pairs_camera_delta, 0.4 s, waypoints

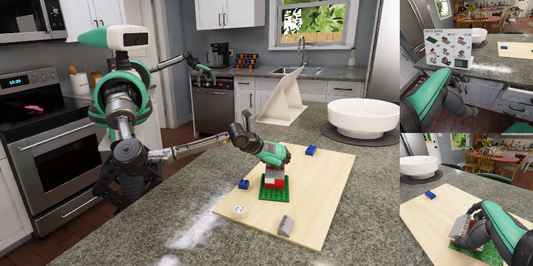R 262 101 959, 24 56 80, 96 0 -28, 37, tips 20 12 124, 17 83 124, 7 45 63, -10 43 56, -22 42 51. L 42 -288 1625, 6 98 -17, -100 7 6, 51, tips 15 -2 124, 15 -92 125, 6 -43 74, -10 -40 66, -21 -39 60. Base. Camera 1468, -7 -93 -36

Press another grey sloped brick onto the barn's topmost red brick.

R: position x=+2 y=+10 z=+6 rotation rx=+0.4 ry=-1.0 rz=+3.2 grip=-15 thumb thumb_x=+0 thumb_y=+43 thumb_z=-13 index index_x=+4 index_y=-48 index_z=-16 middle middle_x=+0 middle_y=+0 middle_z=+0 ring ring_x=+0 ring_y=-1 ring_z=+0 little little_x=+1 little_y=-1 little_z=+1 | L: position x=+3 y=+1 z=-1 rotation rx=+0.1 ry=-0.1 rz=+0.1 grip=-1 thumb thumb_x=+0 thumb_y=+0 thumb_z=+0 index index_x=+0 index_y=+1 index_z=+0 middle middle_x=+0 middle_y=+0 middle_z=-1 ring ring_x=+0 ring_y=-1 ring_z=+1 little little_x=+0 little_y=+0 little_z=+0
